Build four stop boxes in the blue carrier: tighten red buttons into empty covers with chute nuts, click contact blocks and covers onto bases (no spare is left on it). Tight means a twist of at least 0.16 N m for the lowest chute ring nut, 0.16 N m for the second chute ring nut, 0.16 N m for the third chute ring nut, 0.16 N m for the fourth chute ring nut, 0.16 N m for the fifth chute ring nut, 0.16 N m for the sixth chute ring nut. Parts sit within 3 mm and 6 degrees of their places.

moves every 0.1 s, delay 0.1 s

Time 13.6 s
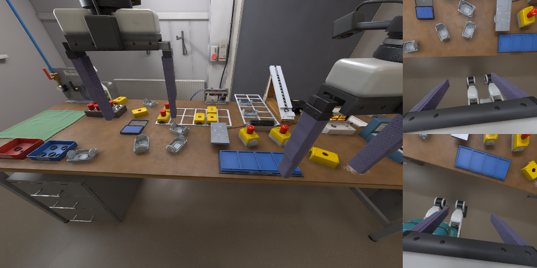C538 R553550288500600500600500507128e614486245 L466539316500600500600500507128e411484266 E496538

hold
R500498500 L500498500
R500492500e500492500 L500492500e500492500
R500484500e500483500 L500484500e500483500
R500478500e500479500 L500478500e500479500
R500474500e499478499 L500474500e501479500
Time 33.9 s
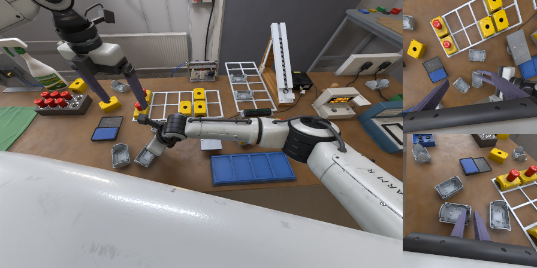C557 R443630320445580523539500592021e552563287 L436580331501600500598499479128e377528287 E513557

R492512503
R496506502501501500500
hold
R501504500500500499478
hold
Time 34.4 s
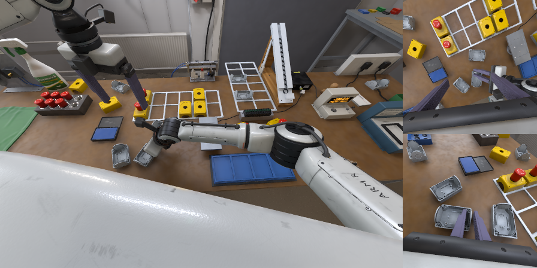C557 R440633321444579524540500592021e549565286 L436580331501600500598500479128e377528287 E513557

hold
hold
hold
hold
hold
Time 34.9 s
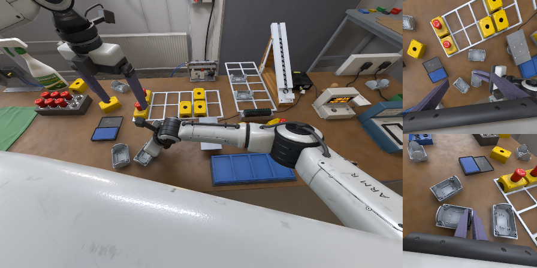C557 R440633321444579524539500592012e549565286 L436580331501600500598499479128e377528287 E513557

hold
hold
hold
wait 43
R501504501500500499510
hold
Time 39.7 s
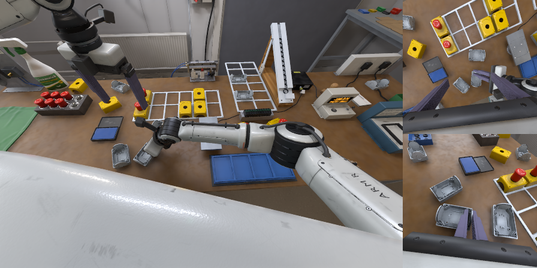C557 R440633321444579524539501592011e549565286 L436580331501600500598499479128e377528287 E513557

hold
hold
R504500498
R509493496
R511485496
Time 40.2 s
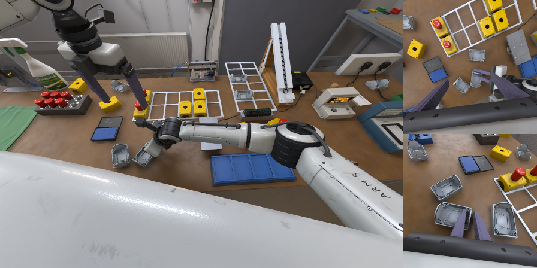C557 R442632320444580524539500592021e551564286 L436580331501600500598499479128e377528287 E513557

R512482495
R512483495e515488505
R511484495
R508488496
R504495498500500500500
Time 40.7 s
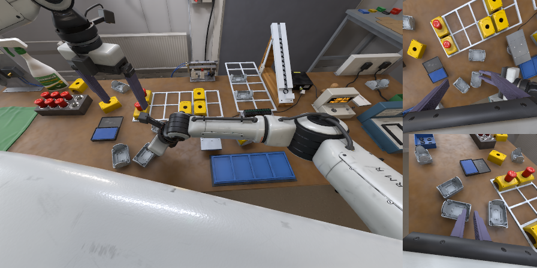C557 R448623318444580524540500592021e559560288 L436580331501600500598499479128e377528287 E513557

hold
hold
R503495498
R506491497
R501499500
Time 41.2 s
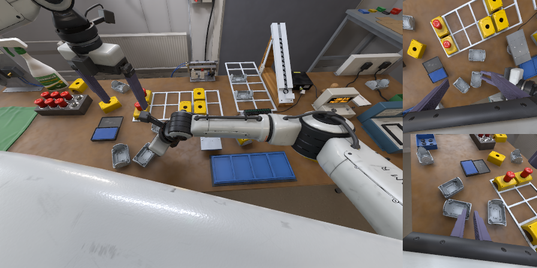C557 R449621317444579524540500592021e561559289 L436580331501600500598499479128e377528287 E513557

R495508502
R495508502
hold
R500500500
hold
R499501500
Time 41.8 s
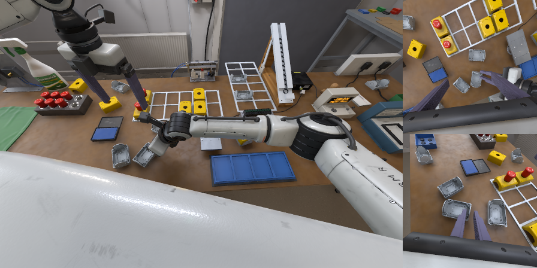C557 R448623318444580524540500592021e559560288 L436580331501600500598499479128e377528287 E513557

R493506501500503500500
R486513502500506500500
R483518505500505500500
R485520507
R489518506
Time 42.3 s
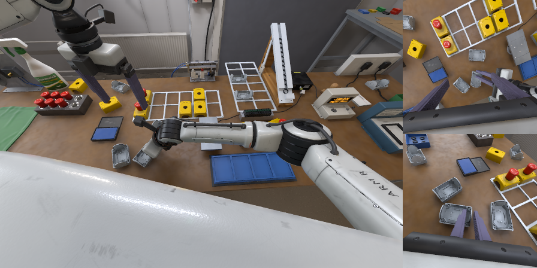C557 R441631320446580527545500589021e550564286 L436580331501600500598499479128e377528287 E513557

R493512504
R496506502
hold
hold
R501503500500500499478
hold
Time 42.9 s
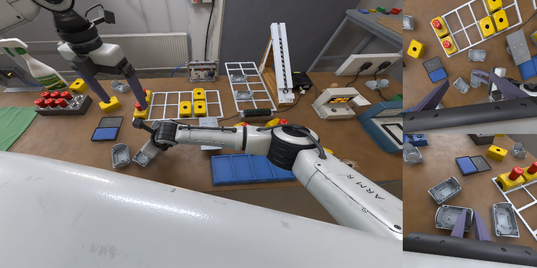C557 R439633321445579527545500589021e547566285 L436580331501600500598500478128e377528287 E513557

hold
hold
hold
hold
hold
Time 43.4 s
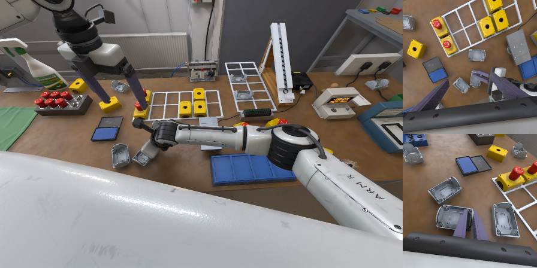C557 R439633321445579527545501589015e548566285 L436580331501600500598499479128e377528287 E513557

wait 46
R501503500500500499510
R501503500500500499507
hold
hold
hold
hold
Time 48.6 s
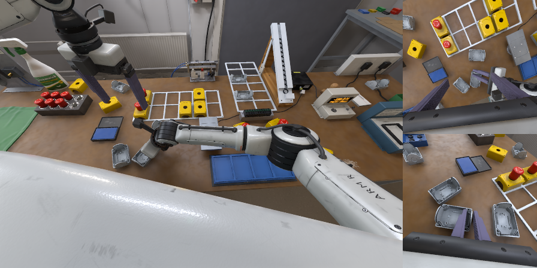C557 R439633321445579527545501589021e548566285 L436580331501600500598499479128e377528287 E513557

R503500499
R508493497
R511486495
R512483494e514489506
R511483494
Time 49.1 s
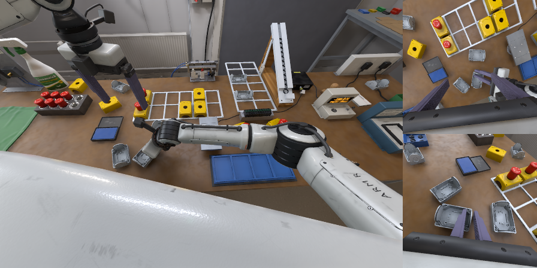C557 R442629319446579527545500589021e553563287 L436580331501600500598499479128e377528287 E513557

R511484495
R508488496
R504494498
hold
hold
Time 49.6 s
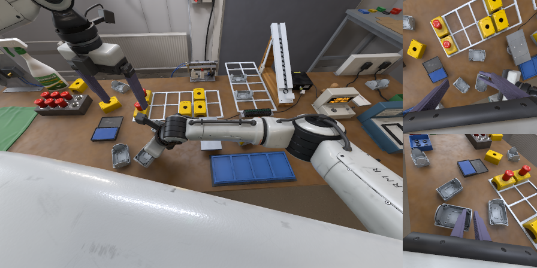C557 R447623317446580527545500589021e557561288 L436580331501600500598499479128e377528287 E513557

R503495498
R506491496
R502498499
R495508503
hold
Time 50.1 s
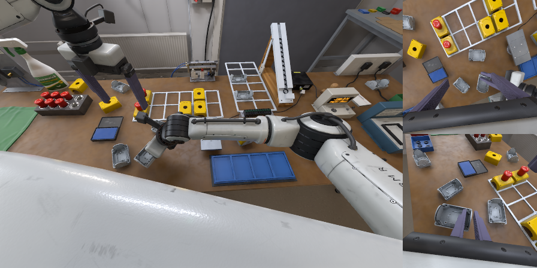C557 R447622317446580527545500589021e557561288 L436580331501600500598499479128e377528287 E513557

R498502500
hold
hold
hold
hold
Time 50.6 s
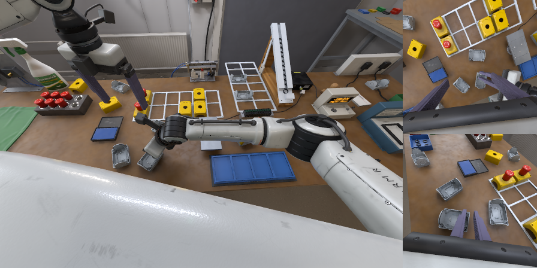C557 R447623317446580527545500589021e557561288 L436580331501600500598499479128e377528287 E513557

hold
R508497495500501500500 L505515503502502499482
R517493490 L511531507504504498500
R521492487500502500500 L515541509506506498500e502508502
R520495487 L518546510507507498500e501509503
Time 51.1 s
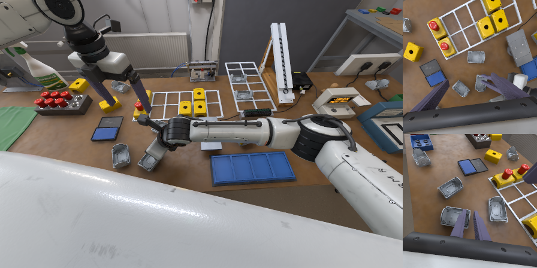C557 R451621314446580528546500589021e564561288 L439589333502600504597499475120e377531288 E513557

R509503493 L518548510507507497500
R498510501 L518548510507507497500
R495509502 L517546511507507498500
L515543510507506498500
L510535507
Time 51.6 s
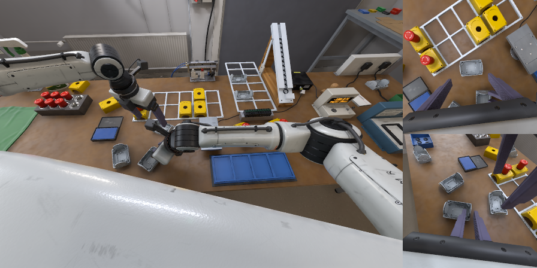C557 R454623312447580528547500588021e565562287 L449615339507599515592499462110e380539291 E513557

L505526505502501499500
L502515503
hold
hold
hold
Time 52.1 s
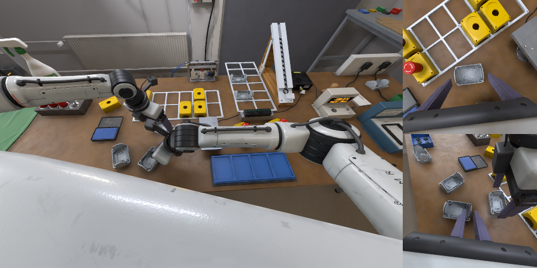C557 R454623312447580528547500588021e565562287 L451625341508598518592499460110e382542293 E513557

R494506504 L502508511500501500500
R489513508 L504516519e512503512
R486519509 L504521515500501501500
R486521508 L503521508
R488517506 L501518503501500500500
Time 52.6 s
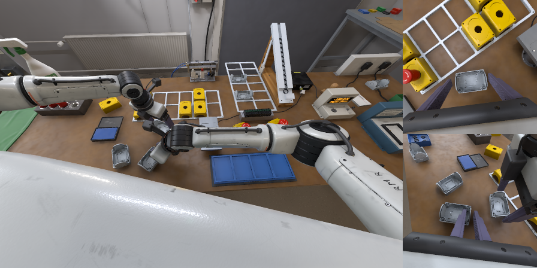C557 R449630315447580528547501588021e558566286 L452632347508598518591500459110e387544297 E513557

R492512504e490503499 L500512502
R496506502e495500500 L501505501
hold
hold
R501503501500501499478 L501504501500500500471
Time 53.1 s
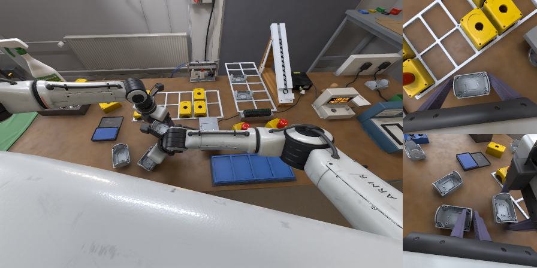C557 R446633317446579528547501588021e555566286 L452636348508598518591500459110e387546298 E513557

hold
hold
hold
hold
hold
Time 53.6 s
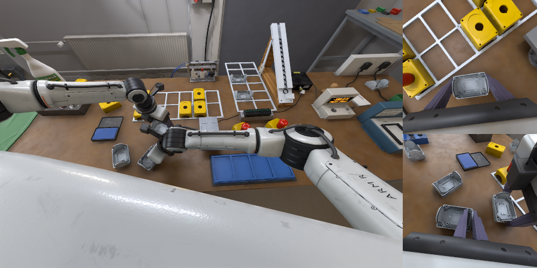C557 R446633317446579529547501588013e555566286 L452636348508598518591500458091e387546298 E513557

hold
hold
L500504499
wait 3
R502503501500500499510
R502503501500500499509
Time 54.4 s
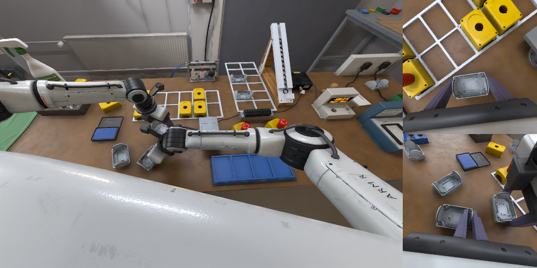C557 R446633316446579528547501588012e555566286 L453636348508598518591500459091e387546298 E513557

hold
hold
R501503500
hold
R504500499
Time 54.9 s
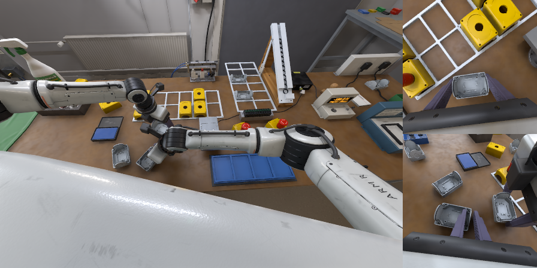C557 R446633317446579529547501588022e555566286 L453636348508598518591500459091e387546298 E513557

R508493496
R511485495
R511483495
R511484495
R511484494
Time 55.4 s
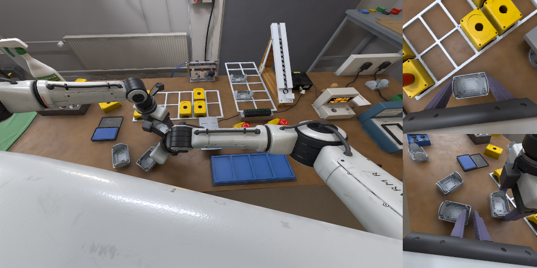C557 R451626314446579529547500588022e562564287 L453636348508598518591500459091e387546298 E513557

R508488496
R503495498
hold
hold
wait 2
R503495498
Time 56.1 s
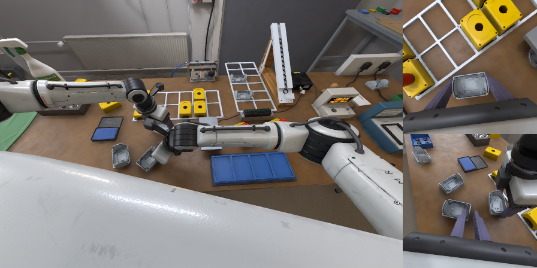C557 R454623312447580529547500588022e564562287 L453636348508598518591500459091e387546298 E513557

R506491497
R502498500
R495508503
R494508502
R498503501
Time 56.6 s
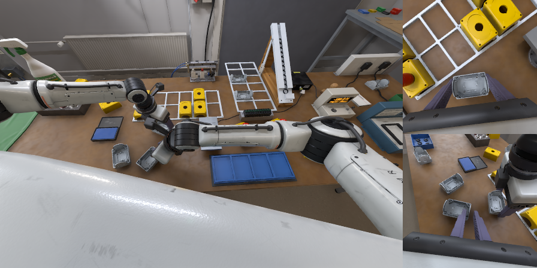C557 R454623312447580528547500588022e564562287 L453636348508598518591500459091e387545297 E513557

hold
hold
R497505500500504500500
R493510501500508500500e487508498
R489516504500506500500e484509497
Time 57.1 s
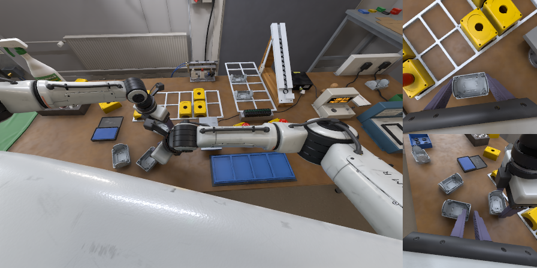C557 R453625312448580531551500586022e561564286 L453636348508598518591500459091e387546297 E513557

R487519508e482508497
R489517508
R492513505
hold
R499502501
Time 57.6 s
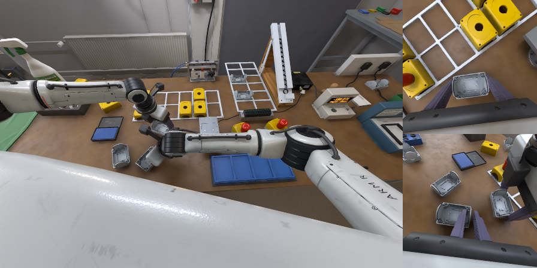C557 R447633315449580532554500584022e555567285 L453636348508598518591500459091e387546298 E513557

hold
R500500500500501500478
hold
R500500500500500500500
hold
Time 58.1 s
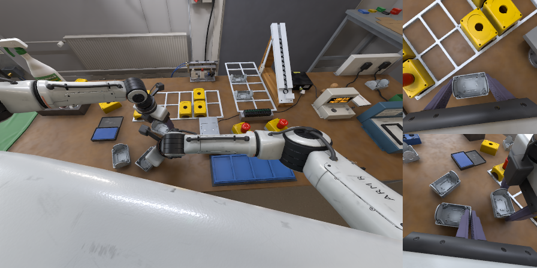C557 R447633315449580533555500584003e555568285 L453636348508598518591500459091e387546298 E513557

hold
hold
R500489501
R500478501
R503475502500499500500
R509477504500498500500
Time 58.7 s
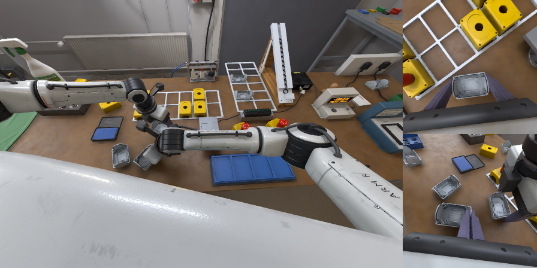C557 R448625316449580533554500584003e557564287 L453636348508598518591500459091e387546298 E513557

R522481510499496499500
R535486515499493499500e535480505
R545490517499491499500
R551494515499490499500
R554496512499490499500
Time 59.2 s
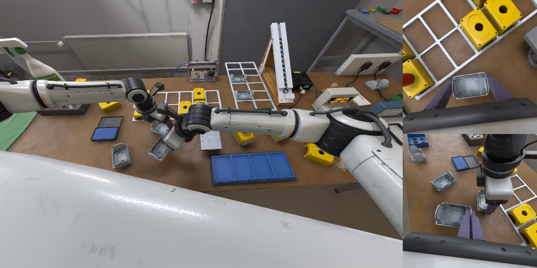C557 R468618323447581525542500591003e576555287 L453636348508598518591500459091e387545297 E513557

R555498510500490500500
R555499507500491500500
R555498504499491499500
R555498500499490499500e538492478
R556499497500490500500e536494475
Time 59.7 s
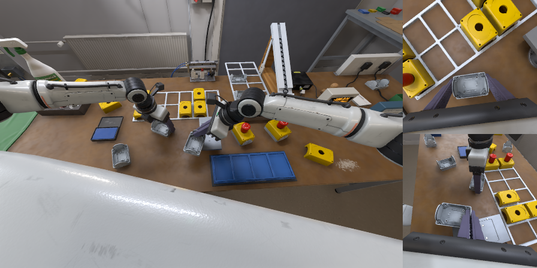C557 R499616326443581515525500597003e601551277 L453636348508598518591500459091e387545297 E513557

R556498494500491500500
R555498491499491500500
R554498489499490500500
R554498487500491500500
R554500483500491500500e523496470
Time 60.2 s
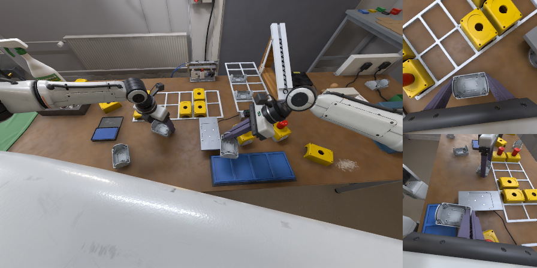C557 R530615321441581505508500600003e618550261 L453636348508598518591500459091e387546297 E513557

R553502481500491501500e520495471
R550505480499491501500e517496472
R545510480499492501500
R530517486500495500500
R514522494500497500500
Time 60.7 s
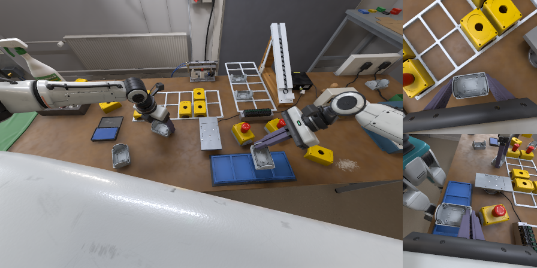C557 R555619311439579496494500600003e626549246 L453636348508598518591500458091e387545298 E513557

R504516498
hold
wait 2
R500500501
hold
hold
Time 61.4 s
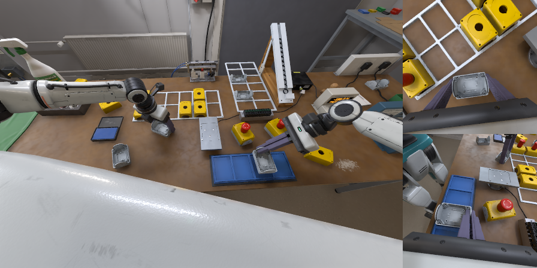C557 R556623310439579495493500600003e626551246 L453636348508598518591500459091e387546298 E513557

R499500502
hold
R500500501
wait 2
R500508496500501499500
R500515492
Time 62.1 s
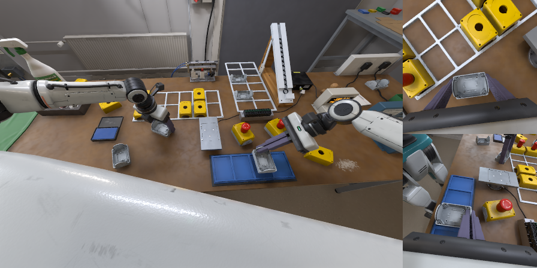C557 R556623310439579496493500600003e626551246 L453636348508598518591500459091e387545298 E513557

R499516493501501500500
R499515495501501500500
R500513497
R500512499500500499511
R499511498
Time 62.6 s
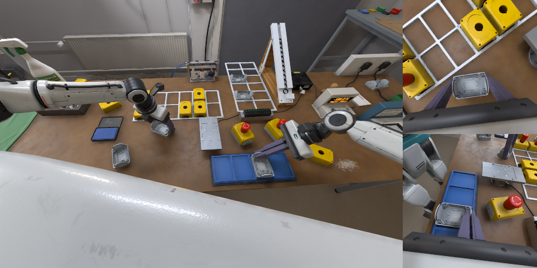C557 R556630308440580497494500600003e626553245 L453636348508598518591500459091e387546298 E513557

hold
hold
R499510501
hold
hold
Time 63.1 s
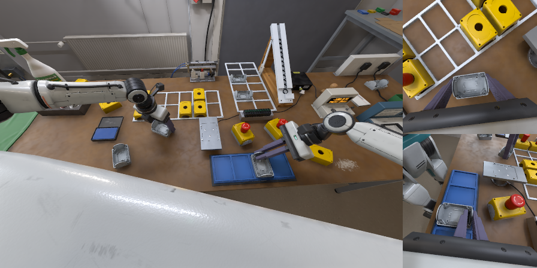C557 R556630308440580497494499600013e626553244 L453636348508598518591500458091e387546298 E513557

R499510501499501499487
hold
hold
hold
hold
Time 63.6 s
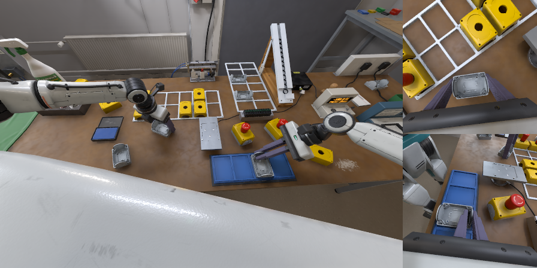C557 R556630308440580498494499600005e626553245 L453636348508598518591500458091e387546298 E513557

R499510498499500499500 L499504500
hold
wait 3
R500502498
R501493498500500498500
R502485498500500498500e503489500
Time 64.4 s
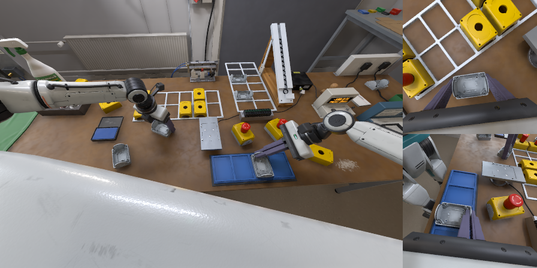C557 R556630308440580498494499600003e626553244 L453636348508598518591500458091e387545297 E513557

R502482500
R501490501
R500497500
hold
hold
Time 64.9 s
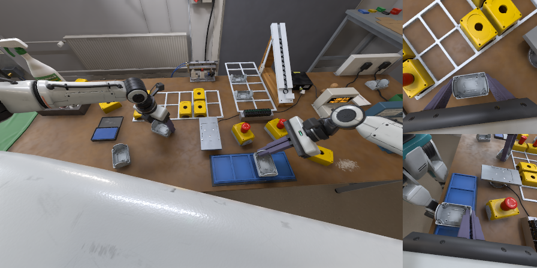C557 R557624307441581498494499600003e627550243 L453636348508598518591500458091e387546298 E513557

R497508502
R495515504499499501500
R495516503499499502500
R497514502
R498513501
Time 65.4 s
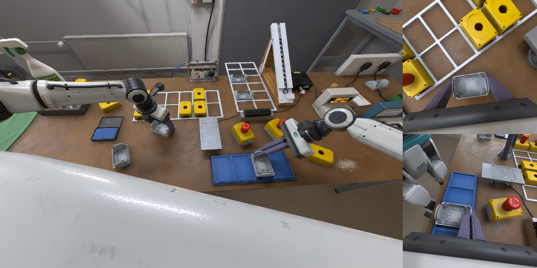C557 R556629309439579496493500600003e625553246 L453636348508598518591500458091e387546298 E513557

R497514500500500500511
R497514499
hold
hold
R496514503 L499504500
